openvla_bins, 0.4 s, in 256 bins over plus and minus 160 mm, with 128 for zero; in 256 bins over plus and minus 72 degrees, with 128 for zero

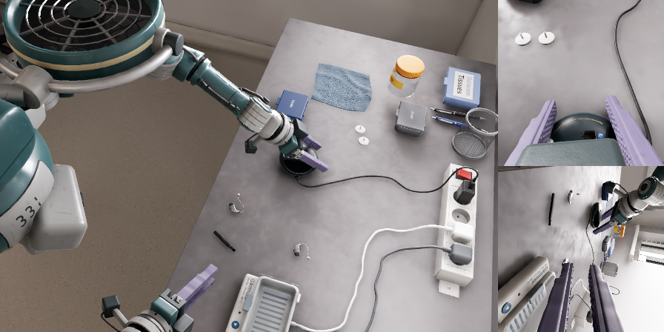R -70 192 839, 50 -37 78, 25 -80 -54, 17. L 165 -23 1139, 68 36 65, 16 79 -60, 55. Camera 909, 4 -60 -80

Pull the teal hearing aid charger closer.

128 128 128 128 128 128 54 123 128 127 128 128 128 175
